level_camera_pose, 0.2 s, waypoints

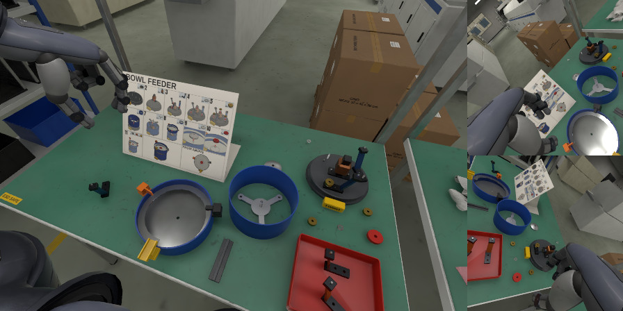R 438 306 154, 0 100 0, -57 0 82, 23, tips 15 21 124, 15 74 126, 6 44 74, -10 40 66, -21 40 59. L -201 201 273, 1 100 -1, -59 0 -81, 36, tips 15 -21 124, 23 -73 126, 6 -73 125, -10 -41 66, -21 -39 60. Base. Head 20 48. Camera 1439, 0 74 67, 100 0 0
R610576288500600500443500582023t500500500i500500500m500500500r500500500l500500500 L450550318501600499441500419036t500500500i500500500m500500500r500500500l500500500 B500500500 E500500

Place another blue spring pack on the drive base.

R610577289500600499443500582023m500499500l499500500 L439554323501600500457500410036
